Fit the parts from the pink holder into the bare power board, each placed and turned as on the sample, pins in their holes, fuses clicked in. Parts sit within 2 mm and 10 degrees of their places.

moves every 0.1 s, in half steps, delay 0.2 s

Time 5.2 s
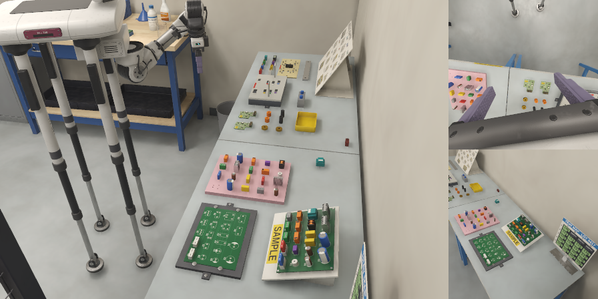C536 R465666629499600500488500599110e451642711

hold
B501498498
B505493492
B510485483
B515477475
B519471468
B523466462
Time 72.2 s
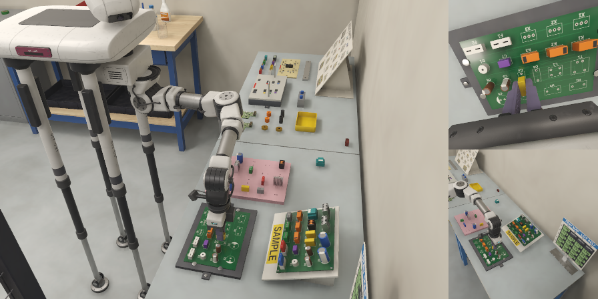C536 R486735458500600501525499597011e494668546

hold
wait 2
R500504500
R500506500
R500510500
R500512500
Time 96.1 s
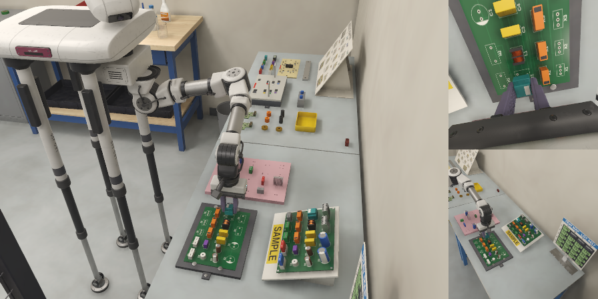C536 R493735486499600501403499524027e502659573

hold
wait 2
R500500500
R500504500
R500506500
R500508500
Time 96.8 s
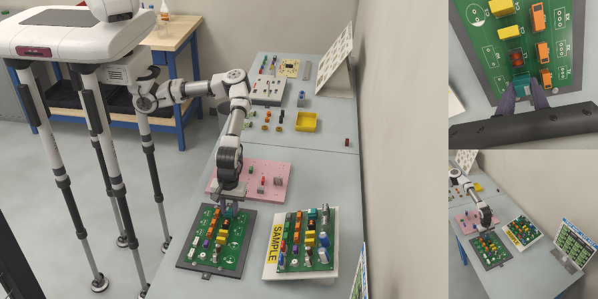C536 R493737486500600500403500525027e502660573

R500510500
R500512500
R500510500
hold
R500500500
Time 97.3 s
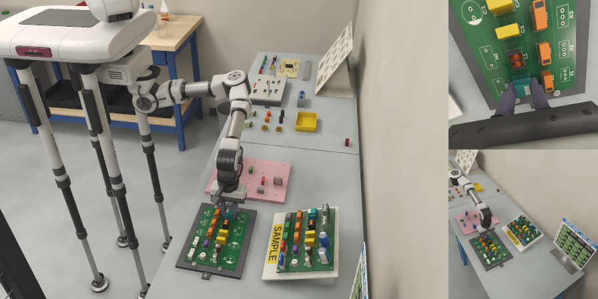C536 R493740486499600500403499525027e502661573

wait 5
R500500500500500500514
R500500502500500500505
hold
hold
hold
hold
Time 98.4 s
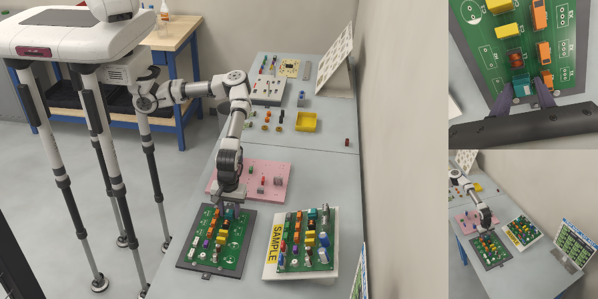C536 R493740487500600500403499525038e502661573

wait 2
R500484500
R500466500
R500450500
R502446502500504500500
R510460510500516500500
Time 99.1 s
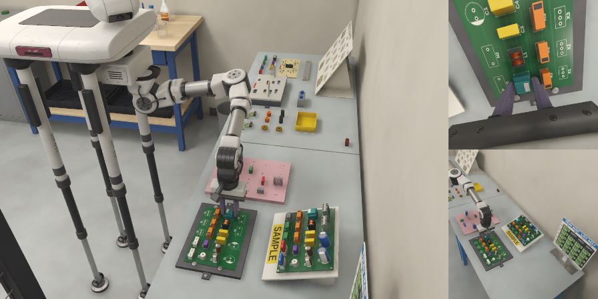C536 R493736487500600500403499525032e502659573

R522478522500534500491
R538492538500560500500
R552498552500582500500
R562502562500598500500
R566502566502606500500
